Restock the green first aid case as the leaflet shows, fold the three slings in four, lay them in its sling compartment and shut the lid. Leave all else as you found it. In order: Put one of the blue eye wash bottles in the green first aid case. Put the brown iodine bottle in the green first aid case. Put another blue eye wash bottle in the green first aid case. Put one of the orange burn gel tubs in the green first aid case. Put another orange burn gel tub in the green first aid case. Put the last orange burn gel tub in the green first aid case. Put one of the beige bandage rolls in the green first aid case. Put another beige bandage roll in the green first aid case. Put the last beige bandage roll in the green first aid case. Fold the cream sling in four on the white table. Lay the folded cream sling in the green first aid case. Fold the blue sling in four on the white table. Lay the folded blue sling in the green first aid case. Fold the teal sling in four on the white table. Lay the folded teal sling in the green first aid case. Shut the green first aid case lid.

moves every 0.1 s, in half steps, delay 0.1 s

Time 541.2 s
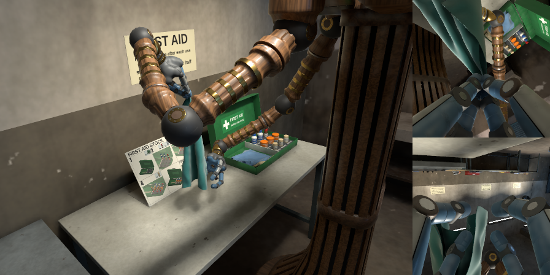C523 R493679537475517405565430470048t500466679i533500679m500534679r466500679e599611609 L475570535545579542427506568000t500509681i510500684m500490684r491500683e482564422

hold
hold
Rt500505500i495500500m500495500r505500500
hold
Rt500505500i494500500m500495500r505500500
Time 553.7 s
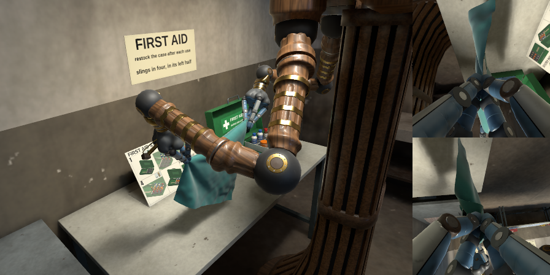C523 R544617557465570437521440422002t500490680i508503683m499512684r489498684e659596644 L474618481527587542404526508000t500509681i510500684m501490684r491500683e537584394

R521532485492500491500e514506489 L521530485
R514532492494500491500e503504494 L516532490496498501500
R504534499503500492500e489504500 L506534500493494504500
R496536507509498492500e476504501 L499536510491490506500
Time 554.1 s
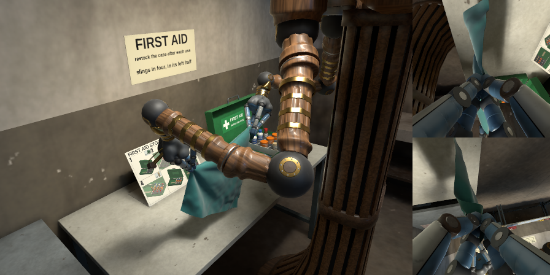C523 R547625554469569435516436425002t500490680i508503683m499512684r489498684e662597642 L478625478526587541404526506000t500509681i510500684m501490684r491500683e544586394

R490538513510498493500 L493536513491488508500
R484538515509498494500 L489534517493490510500
R483534517509498497500 L487532521496492507500
R481530521507500499500 L481532524
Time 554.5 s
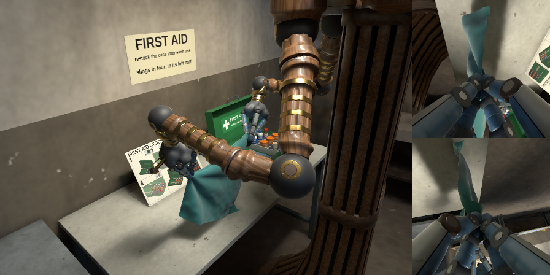C523 R544634557474575439514440421002t500490680i508503683m499512684r489498684e657597643 L475633481519591538402521498000t500509681i510500684m501490684r491500683e547589396

R480530522506500500500 L481532524497496503500
R479530524506500503500 L479530524
R479530524507500501500e487508496 L480528525499496504500
R477530525 L479528524499496504500
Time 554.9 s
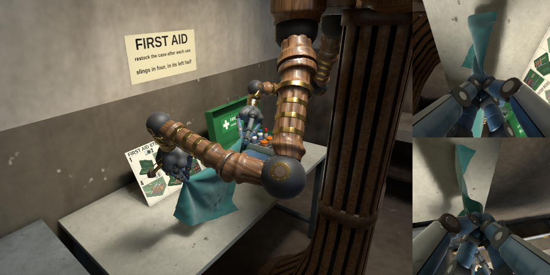C523 R539641562474577442515444419002t500490680i508503683m499512684r489498684e653598644 L470641486517591537402520495000t500509681i510500684m501490684r491500683e543592400

R479530524504502501500 L479528524499496504500
R479530524507502501500 L479530524499496504500
R479530524507500501500 L480530525499496504500
R479530524507500501500 L480528525497496506500e486516525
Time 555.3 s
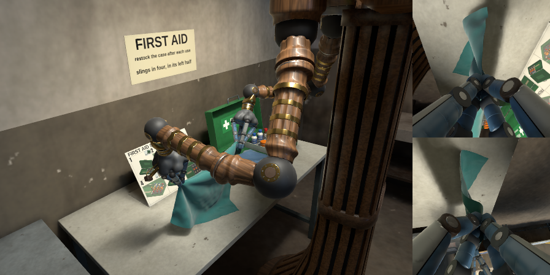C523 R533648567474580445515447416002t500490680i508503683m499512684r489498684e649599643 L464648491514592536402518492000t500509681i510500684m501490684r491500683e539595404

R479530524 L480528525497496506500
R479530524504500501500 L480528525499496504500
R479530524507500501500 L479528524499496504500
R479530524507500501500 L479530524499496504500
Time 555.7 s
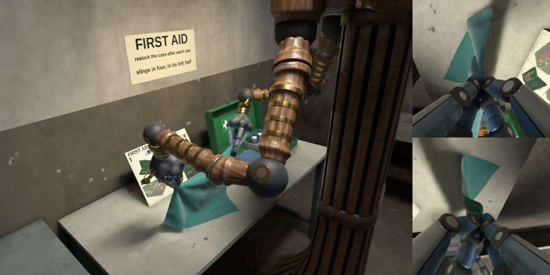C523 R528654572474581447515450415002t500490680i508503683m499512684r489498684e645599643 L459654496511593535402516489000t500509681i510500684m501490684r491500683e535598409

R477528522507500501500 L479530524497496503500
R479528524 L480528525499494504500
R479530524504500501500 L480528525499494504500
R477530525506502500500e479506493 L479528524499496504500
